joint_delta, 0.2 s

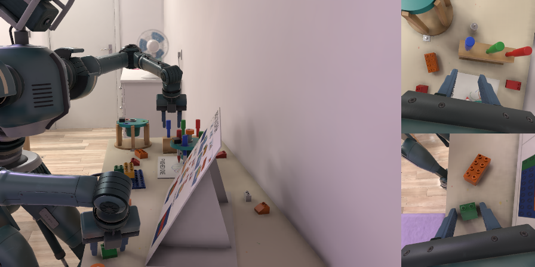R joints 49 51 -49 72 -83 101 -109, 446 -316 20, -32 46 -83, 83 56 0, 48. L joints 124 75 -129 120 84 -98 -29, 347 410 132, -11 32 -94, 94 33 0, 45. Torso joints 316. Base. Camera 831 -1033 473, -24 94 -24, 97 25 2

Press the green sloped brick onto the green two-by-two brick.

R498499499500499497500500 B500500500
